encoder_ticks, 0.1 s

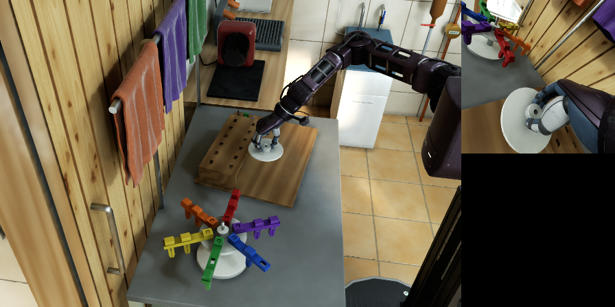R joints 89 45 -105 101 59 -46 48, 558 -125 166, 0 0 -100, 92 38 0, 25, tips 13 20 104, 20 57 105, 5 58 105, -8 34 48, -18 34 44. Torso joints 753. Base. Camera 510 1013 1093, 11 -76 -65, -99 -15 2
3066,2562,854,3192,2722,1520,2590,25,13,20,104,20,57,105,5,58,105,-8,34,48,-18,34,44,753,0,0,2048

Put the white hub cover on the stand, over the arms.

3066,2553,855,3193,2717,1511,2599,10,15,36,100,19,49,103,5,49,102,-8,35,47,-18,35,43,753,0,27,2048
